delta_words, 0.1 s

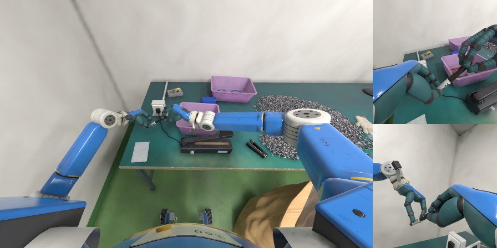R -110 454 438, -83 56 2, -45 -69 57, 3, tips 16 37 124, 22 53 124, 4 59 125. L -195 503 439, 57 82 -1, 0 -1 -100, 6, tips 16 -38 122, 22 -58 124, 5 -59 123. Base. Head 0 49. Camera 754, 0 75 66, 100 0 0

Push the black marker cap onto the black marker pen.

R down 1 tipaway 0 close 3t501520492i499493497m501487494 L right 2 up 2 tipaway 0 close 6t503470484i498523488m500510495 B500500500
